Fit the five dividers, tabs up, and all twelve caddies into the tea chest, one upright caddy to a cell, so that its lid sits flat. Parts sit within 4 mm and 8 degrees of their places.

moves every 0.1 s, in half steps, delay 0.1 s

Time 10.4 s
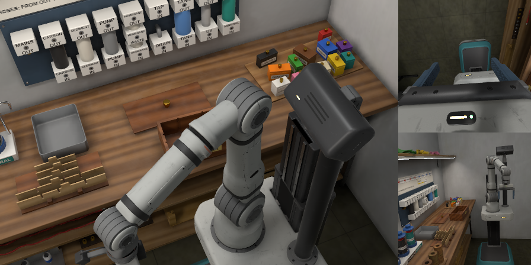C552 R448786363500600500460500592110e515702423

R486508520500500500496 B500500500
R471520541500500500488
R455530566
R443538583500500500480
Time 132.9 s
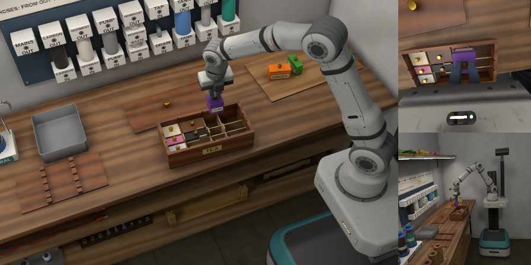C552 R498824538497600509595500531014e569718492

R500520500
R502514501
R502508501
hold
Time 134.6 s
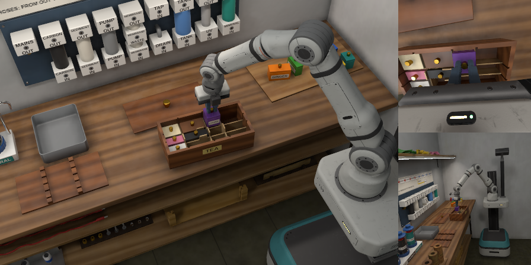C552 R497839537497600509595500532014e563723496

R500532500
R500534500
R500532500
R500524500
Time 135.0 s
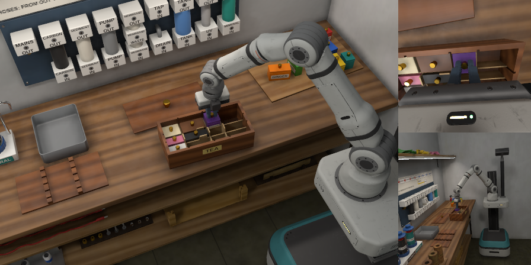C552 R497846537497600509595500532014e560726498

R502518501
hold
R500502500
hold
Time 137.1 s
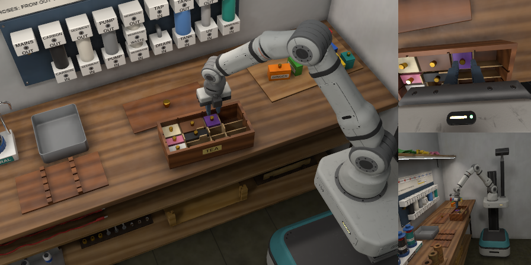C552 R500838540497600509595500531025e566721497

R581488581496508499500
R586498588497508497500
R589502587497508497500
R587502589496508499500
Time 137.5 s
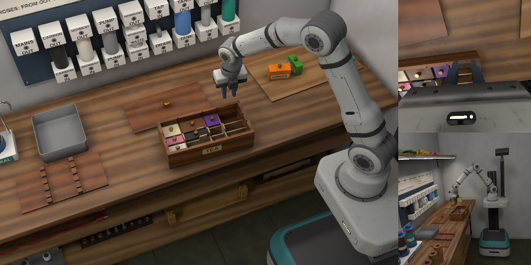C552 R517835557499600506597500526025e575719505

R587502589496508499500
R587500589497508497500
R589502587497508497500
R587500589498508499500
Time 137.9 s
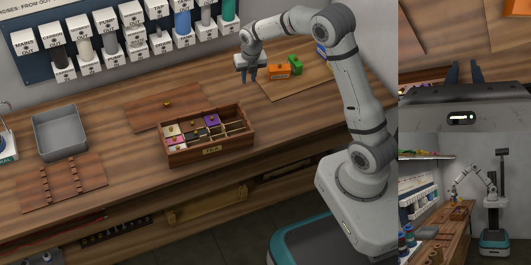C552 R536836576499600503598500520025e582721514

R587500589498508499500
R586502588496508499500
R581504584496508499500
R575508576498508499500
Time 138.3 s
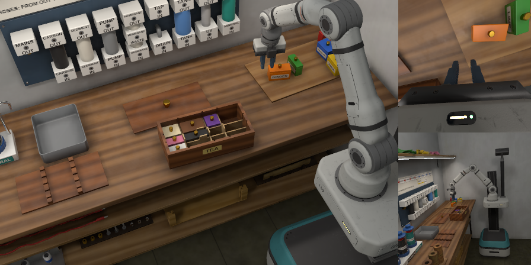C552 R554836594500600500599500515025e589726525

R556514558498506499500
R533524533
R514528514
R505522504
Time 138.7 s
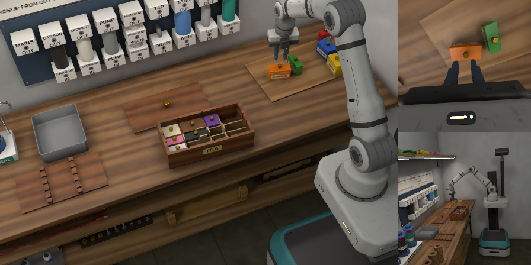C552 R565840604500600498599500511025e592730531

R500514500
hold
R498502499
R500500500
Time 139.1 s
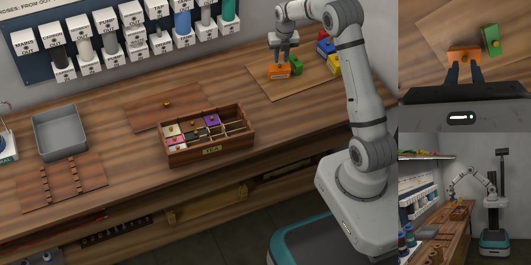C552 R565842604500600499599500511025e592731532

hold
R500508500
R500524500500502500500
R500536500
R500538500
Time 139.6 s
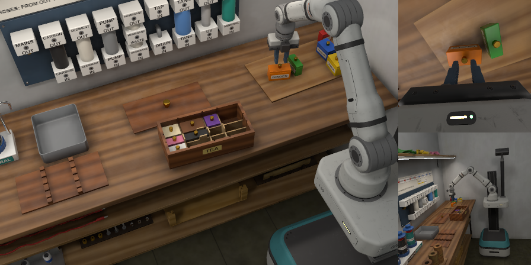C552 R565846604500600499599500511025e591733534

R500526500
R500512500
R500502500500500500482
hold
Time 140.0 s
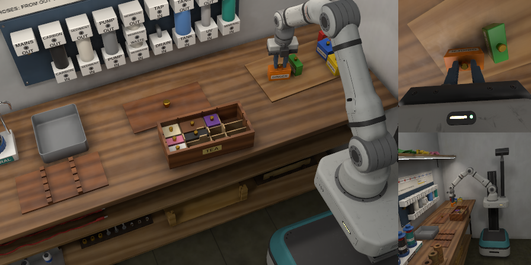C552 R565850604500600499599500511025e591734535

hold
hold
hold
hold
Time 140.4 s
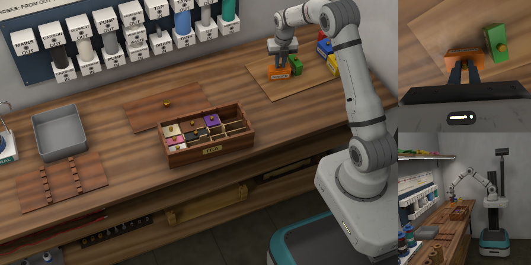C552 R565850604500600499599500510014e591734535

R498488499
R498470499
R501444498
R501420498
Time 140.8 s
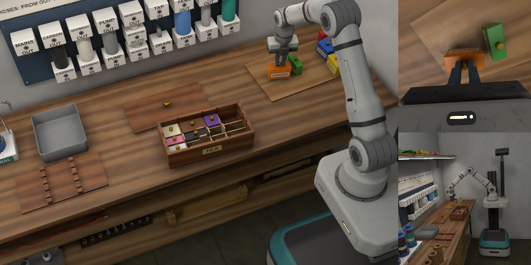C552 R565844604500600499599500511014e592732533

R495406493
R486402483500498500500
R467416459
R444442432500496500500
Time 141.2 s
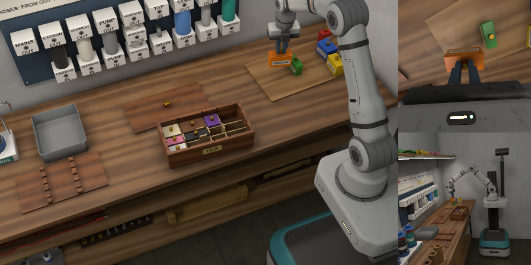C552 R562825600500600499599500511014e593723524

R427470410500494500500
R419488401500492500500
R417496397500494500500
R414500397499494502500
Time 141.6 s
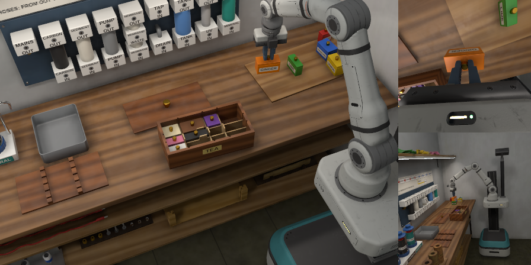C552 R545821581501600500599499516014e588717511

R414500397499494502500
R416500398497492500500
R416500398500492500500
R416500398500494500500
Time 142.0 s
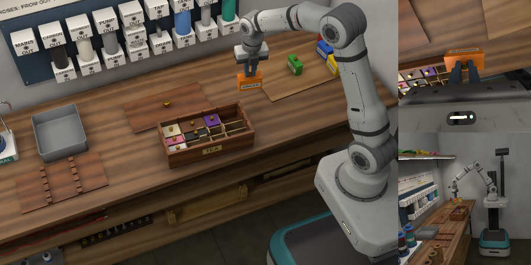C552 R527821559501600499598499521014e582714501

R414500397499494502500
R416500395499494502500
R417500397499494502500
R416498398500492500500
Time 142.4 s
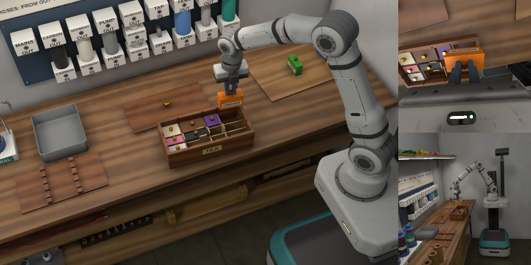C552 R509822537500600500597500525014e576714493

R416498398500492500500
R416500401499494502500
R427506410499494502500
R438512425
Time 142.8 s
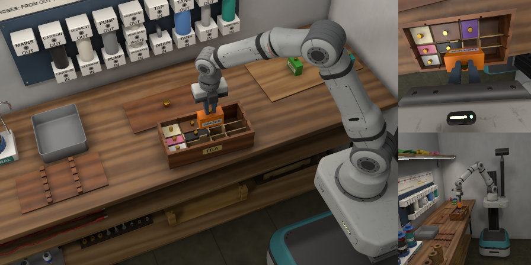C552 R494822519500600500596500530014e569716487

R457520448499496502500
R480526478
R495524496
R500518503
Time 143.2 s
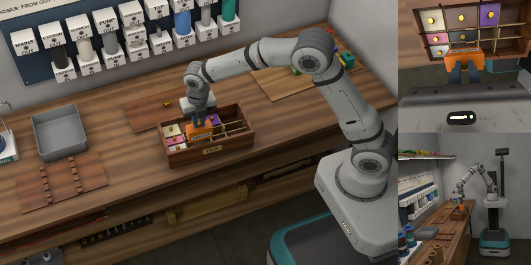C552 R486827510500600499595500532014e562720484

R500512500
hold
hold
hold
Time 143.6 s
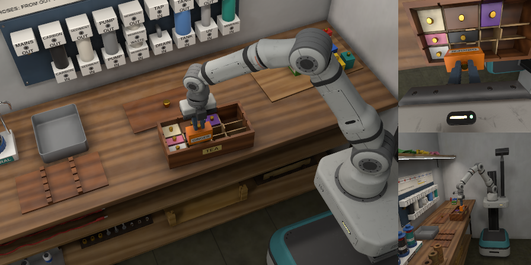C552 R486828510500600499595500532014e562720485

R502504501
R502512501500502500500
R502520501
R500522500
R500522500
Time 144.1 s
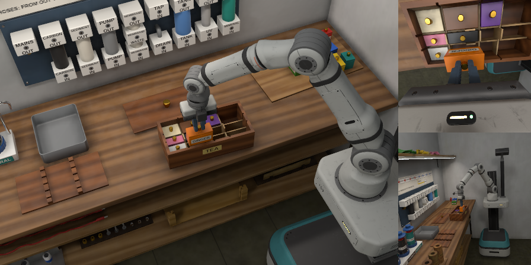C552 R486832510500600499595500531014e560721485

R500524500
R500524500
R500524500
R500524500
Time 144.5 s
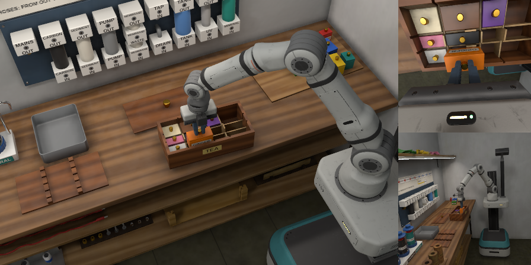C552 R486837510500600499595500531014e558723486

R500524500
R500528500
R500532500
R500534500
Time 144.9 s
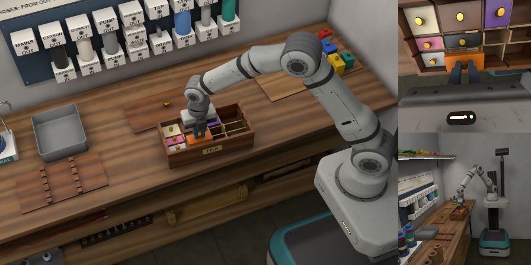C552 R486843510500600499595500531014e555725487

R500534500
R500528500
R500518500
hold
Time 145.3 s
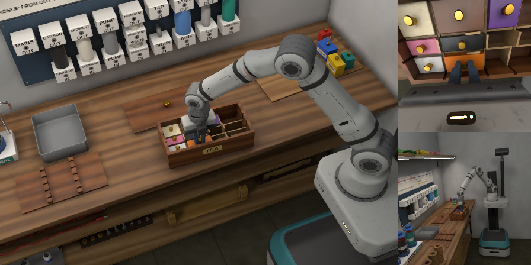C552 R486849510500600499595500531014e552728488

hold
R500500500
hold
R500500500500500500511
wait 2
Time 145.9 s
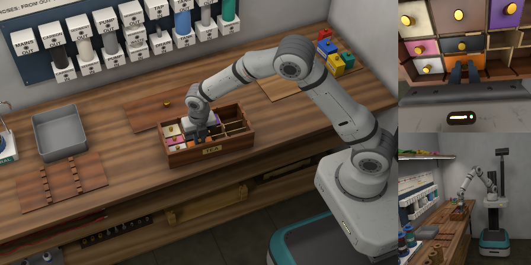C552 R486850510500600499595500531015e552728488

hold
R500496500
R500476500
R503450503
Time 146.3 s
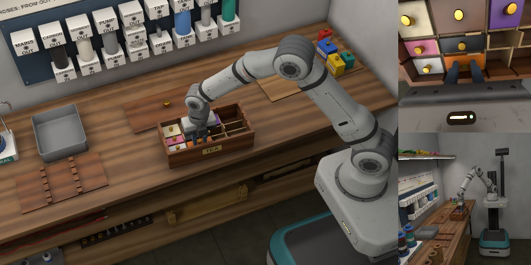C552 R486849510500600499595500531025e553727488

R517434520
R535436540502498501500
R557456566
R574478583503498500500
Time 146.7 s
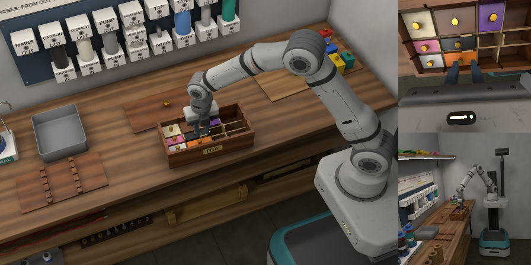C552 R491837516499600500595501532025e562721489

R583494593503498500500
R587500596504496501500
R585500598504496501500
R587500599506498500500
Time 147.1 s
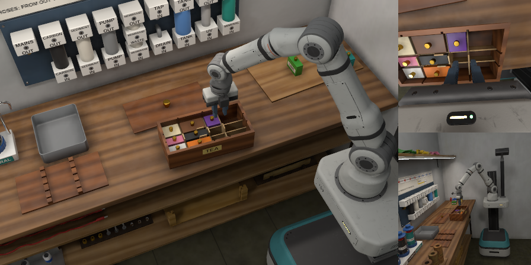C552 R509835535498600502594501534025e572717496

R586500600506498500500
R587502599504496501500
R585502598
R585502598504498501500
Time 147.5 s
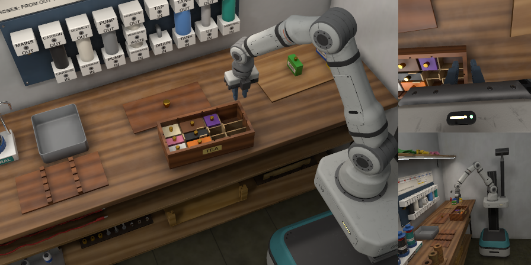C552 R527835556497600504593501536025e581716504

R585500598506498500500
R587500599506496500500
R587500599
R587502599504498501500
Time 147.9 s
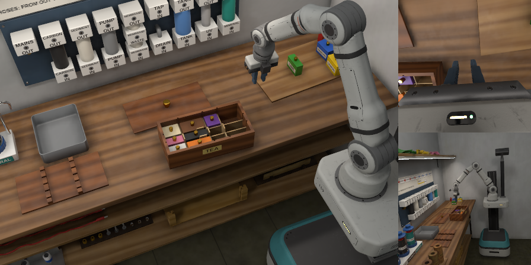C552 R545836576496600507593501538025e588718512

R584500599504498501500
R584500599504496501500
R585500598
R587500599504498501500
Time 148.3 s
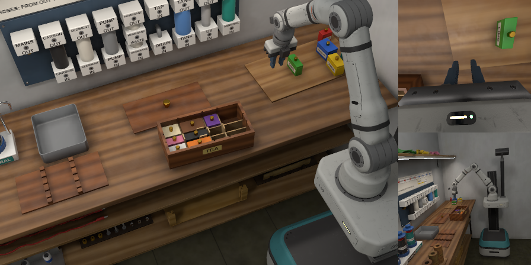C552 R564836597495599509592501540025e595722523

R585500598506498500500
R585500598506496500500
R584500599504496501500
R585502598504498501500
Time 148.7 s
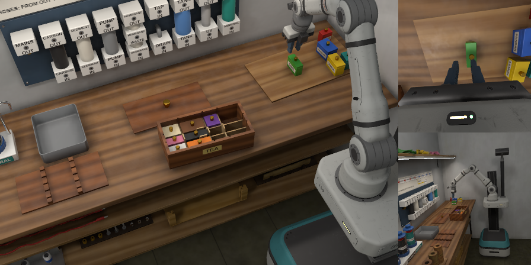C552 R582836617494599512591500542025e603729534

R585500598504498501500
R585500598504498501500
R585500598504498501500
R584502596504498501500
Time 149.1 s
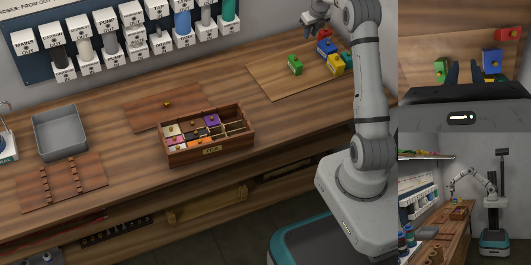C552 R600836638493599514590501543025e612742546

R578502591504498501500
R569508579504498501500
R547518555
R524526531
